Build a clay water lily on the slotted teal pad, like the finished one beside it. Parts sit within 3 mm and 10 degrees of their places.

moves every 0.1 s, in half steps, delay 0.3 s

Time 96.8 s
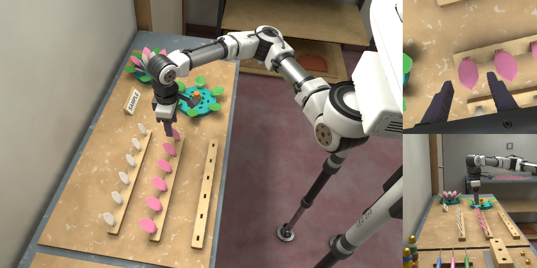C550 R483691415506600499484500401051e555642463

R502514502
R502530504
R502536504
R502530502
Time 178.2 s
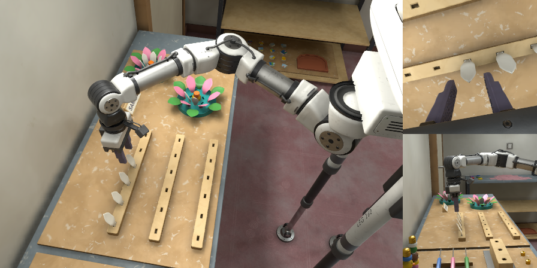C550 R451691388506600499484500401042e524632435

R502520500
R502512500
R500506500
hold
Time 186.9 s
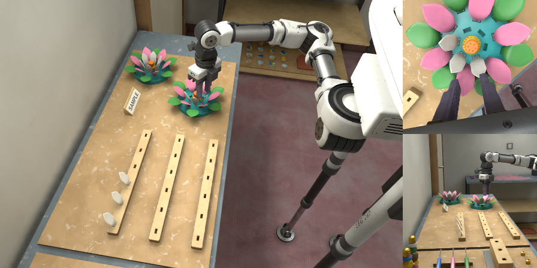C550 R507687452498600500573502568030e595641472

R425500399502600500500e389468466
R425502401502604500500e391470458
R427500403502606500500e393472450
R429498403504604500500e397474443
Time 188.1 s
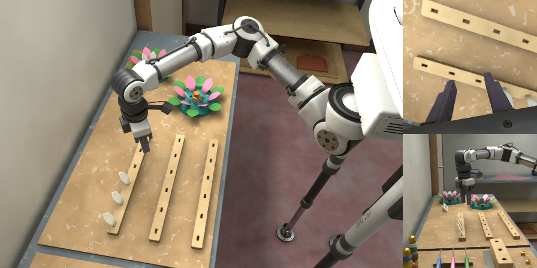C550 R462684391505600502529500404042e533625442

R473530464500520500500
R490516488
R498504502
hold
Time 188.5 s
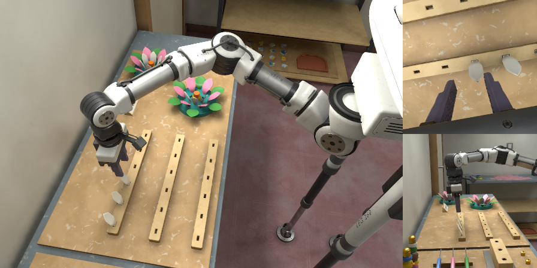C550 R449689374506600500487500401042e519627426

hold
hold
R502514502500500502500
R504528504
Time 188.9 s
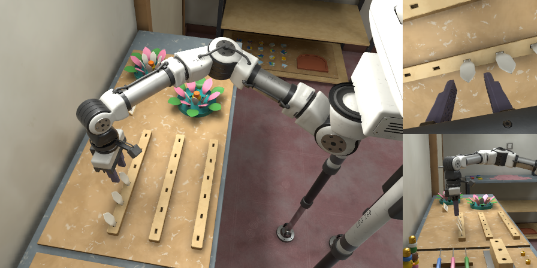C550 R448691372506600499484500401042e518629424

R504534504
R502528502
R500518500
R500512500
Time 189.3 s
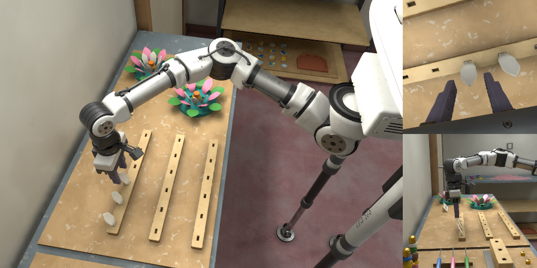C550 R449694373505600499484500401042e518630426

hold
hold
hold
R500500500500500500481
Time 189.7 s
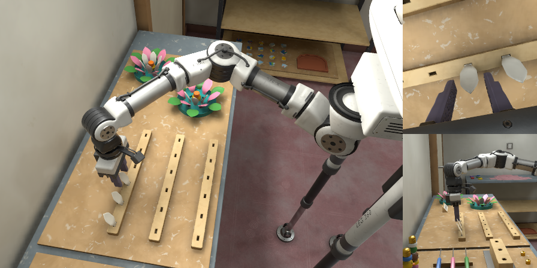C550 R449698373505600499484500401042e518632426

hold
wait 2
R500500500500500500496
hold
hold
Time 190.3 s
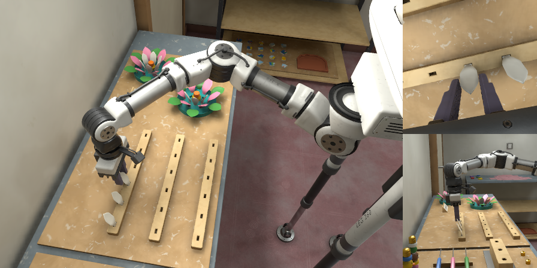C550 R449698373505600499484500401025e518632426

hold
R500490500
R500476500e502482496
R498454500e504472494
R498436500e506468494
R500420500e506464492
R500420500e508462490
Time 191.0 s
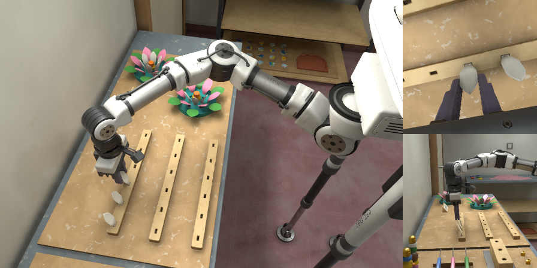C550 R449696373505600499484500401025e518631426

R500446498
hold
R500500500
hold
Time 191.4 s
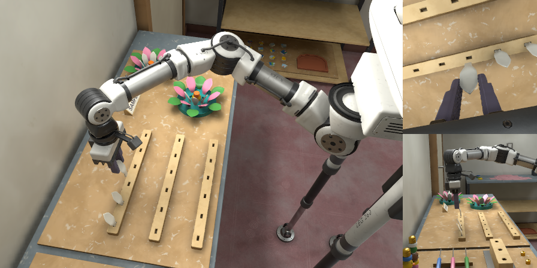C550 R448681373505600499484500401025e520624424

hold
hold
R510486514500510500500
R524474534500524500500
R543474561500542500500
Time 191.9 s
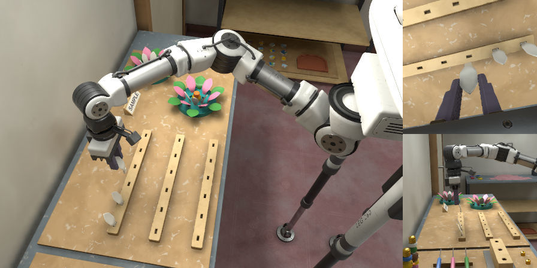C550 R449679373505600499484500401025e520623424

R557484583500556500500e563494583
R567492599500570500500e577496591
R571496603502578500500e585504591
R571500603502586500500e589506583
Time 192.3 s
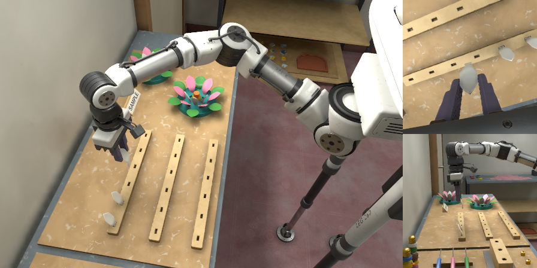C550 R453675379505600499469500405025e525620430

R571500603502592500500
R572500605504596498500e597508567
R574500605504598498500e599508557
R572502605502600498500e603498547
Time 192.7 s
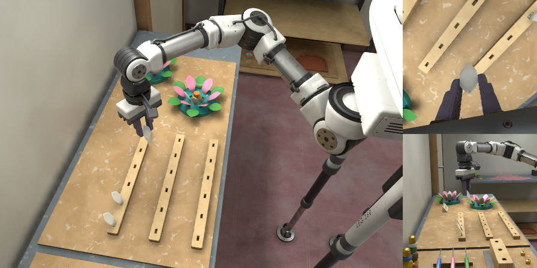C550 R467674400502600497424500435025e542620449

R572500605502600498500e607486536
R574498605502596498500e601506535
R572500605504594498500e598508527
R572502605502590498500
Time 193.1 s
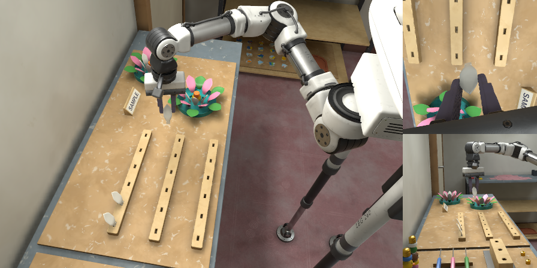C550 R482674421501600497400500498025e563620461

R571500603502586498500
R573504601502578498500
R569510599502568496500e578490497
R559524585500552498500
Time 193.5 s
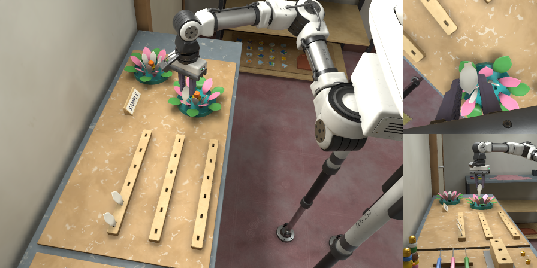C550 R496674443500600498421501561025e584621467

R543536563500534498500
R522548534502516500500
R504552512
R498554500500500500500
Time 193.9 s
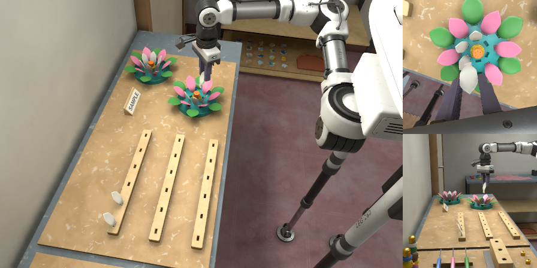C550 R510676463500600498459502591025e600620467

R496548498e494518506
R498536500
R498522500
hold
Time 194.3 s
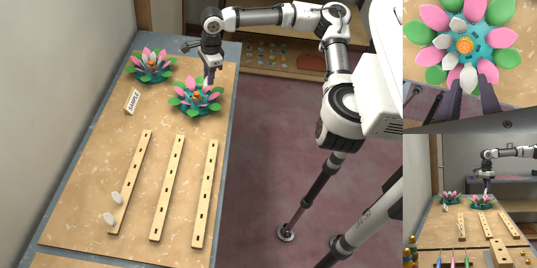C550 R513686467500600499465501594025e603625469

R500504500
R500500500
hold
hold
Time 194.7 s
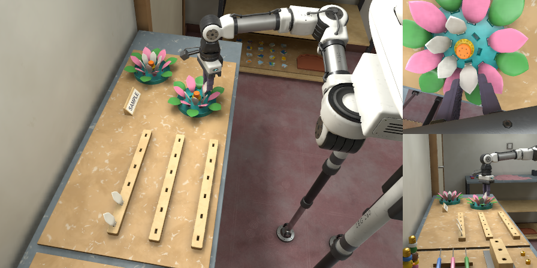C550 R513692467500600498465502594025e602627469

R500502500
R500506500
R500510500
R500510500
R500510500
R500512500
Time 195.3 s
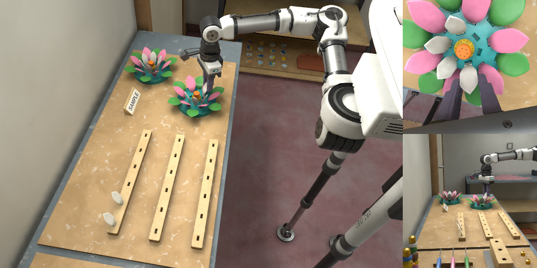C550 R513693467500600498465502594025e602627469

R500512500
R500512500
R500510498500500502500
R498510498
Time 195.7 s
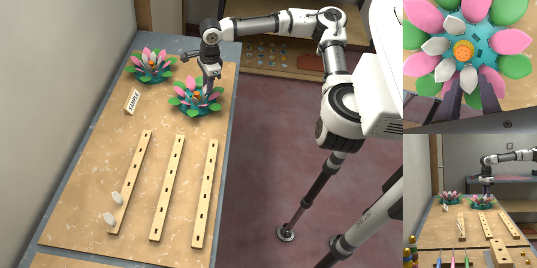C550 R513695467500600498465502594025e602628470

hold
hold
R500500500
hold
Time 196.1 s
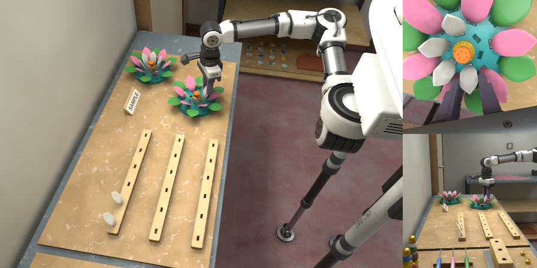C550 R512697467499600498465501594025e603630470

R500500500500500500510
R500500500500500500505
hold
hold
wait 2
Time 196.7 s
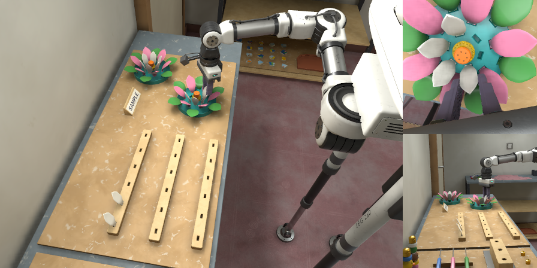C550 R512697467499600498465501594026e602630470

hold
hold
hold
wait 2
R500488500
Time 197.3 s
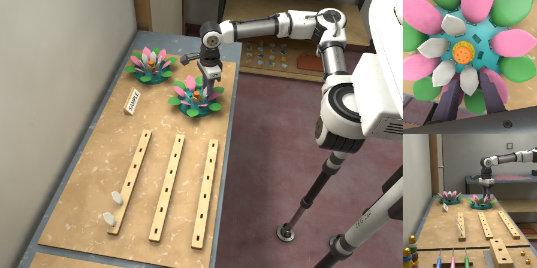C550 R512697467499600498465501594030e603630470

R500476500
R500466500
R498462496500498500500e496476494
R484458474500484500500
R467458448500470500512
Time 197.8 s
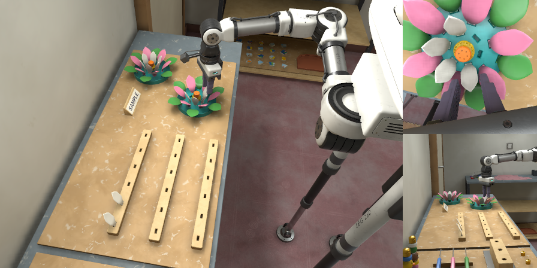C550 R512694467499600499465501594030e603629470

R451470419500454500500
R439484403500442500500e428496499
R434494395498434502500e416502497
R434498395498430502500e412504493
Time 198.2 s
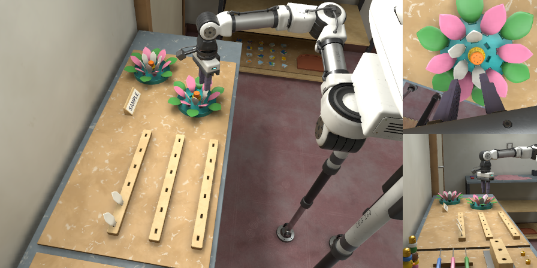C550 R508686460499600499452501588033e600625469

R436500393498424502500
R434502393498420500500
R434500393498418500500
R434500395498416502500e398514469
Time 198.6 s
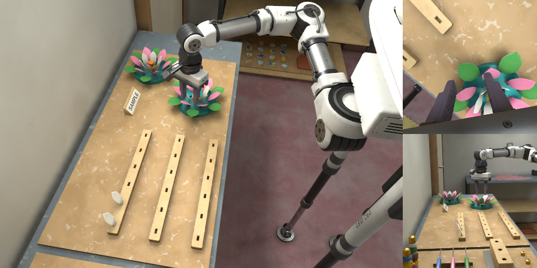C550 R495684439499600498417501556042e583625468

R436500393496416502500e399512461
R434500393496414500500e397514453
R434500393498414500500e397516445
R434500395498416500500e401516437
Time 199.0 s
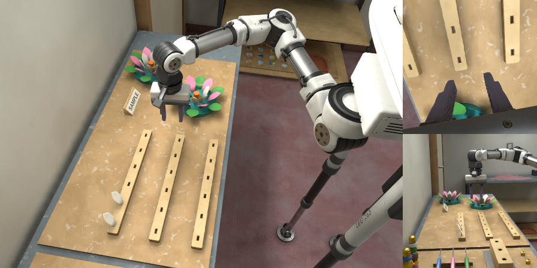C550 R482684417501600497400501500042e562628464

R436500395498418500500e405516429
R436500395498422500500e409514421
R434500395498426500500e415508413
R434502395498430500500e421510407
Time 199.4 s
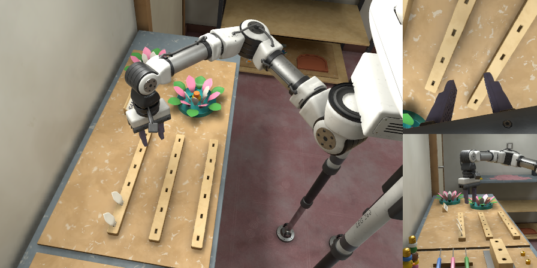C550 R469684395503600497417501444042e541631452

R437504397498434500500e427512401
R439510401498442500500e437516401
R449524415498458500500e451518413
R461534435500472502500
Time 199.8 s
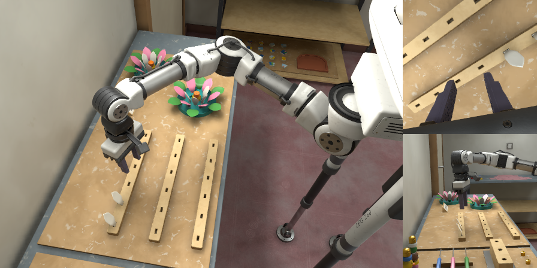C550 R455684373505600498457501410042e523633434

R478530466500486502500
R490516490
R498504502
hold
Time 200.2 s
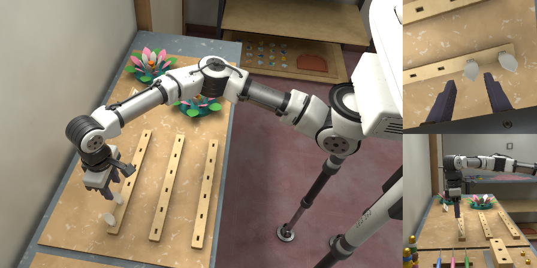C550 R446690357506600499483500401042e512637416

hold
hold
R502514502
R502528504
R502534504
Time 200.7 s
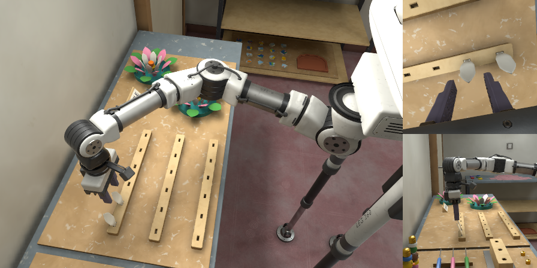C550 R446691356506600499484500401042e511638414

R502528502
R502518500
R502512500
hold
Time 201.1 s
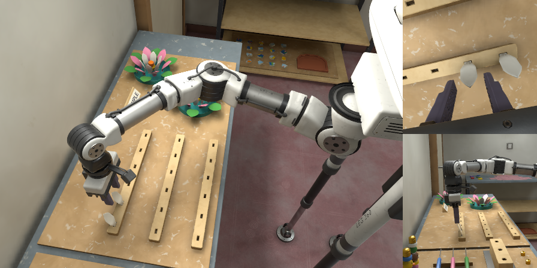C550 R446695357505600499484500401042e512641415

R500502500
hold
R500500500500500500481
hold
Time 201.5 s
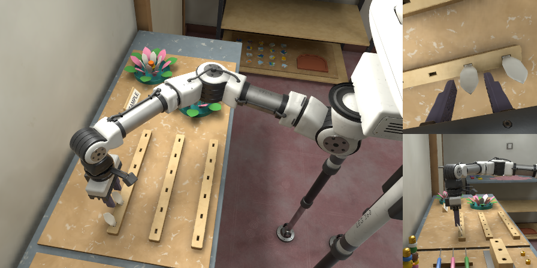C550 R446698357505600499484500401042e512642416

hold
hold
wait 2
R500500500500500500496
hold
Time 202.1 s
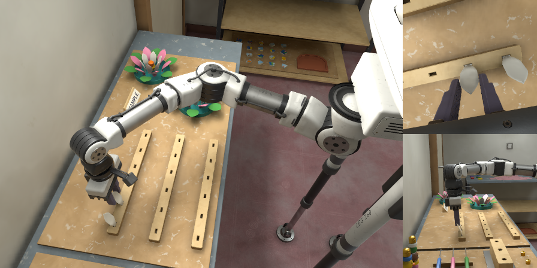C550 R446698357505600499484500401025e512642416

hold
R500488500
R498476500
R498454500e502474496
R500438500e502460492
R500420500
R500418498
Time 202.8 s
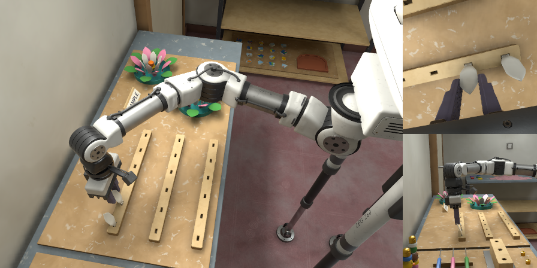C550 R446696357505600499484500401025e512641416

R500446500
R500480500
hold
hold
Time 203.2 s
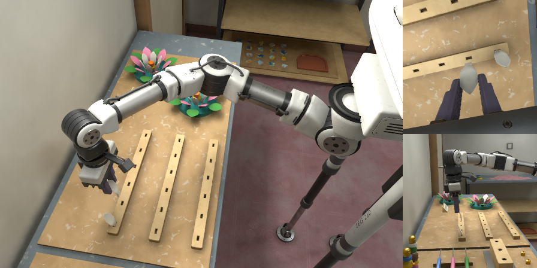C550 R446681357505600499484500401025e512634414

hold
R508488518500504500500
R519476540500512500500
R535472572500522502500e537480571
R547482593500530500500e553480591
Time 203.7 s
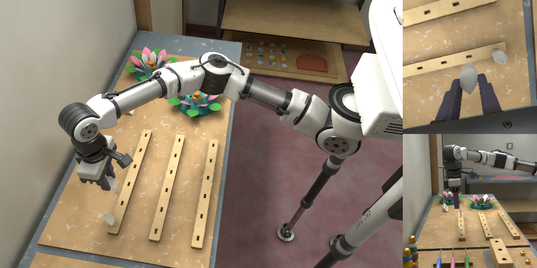C550 R446678357505600499484500401025e512633413

R556492609500538500500
R558498615500542500500
R560500617502544500500e579498595
R560500617502548500500e583494585
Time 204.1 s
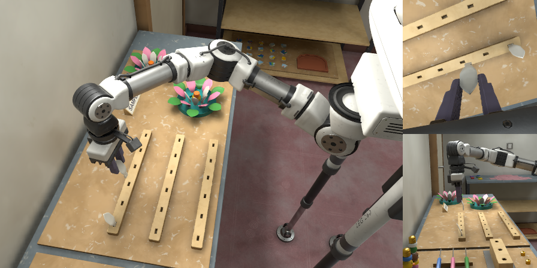C550 R452674370504600499470500405025e519629426

R558500615502550500500e589490577
R558500615502552500500e591492569
R558500617502552500500e593492561
R560500617502552500500e595496555
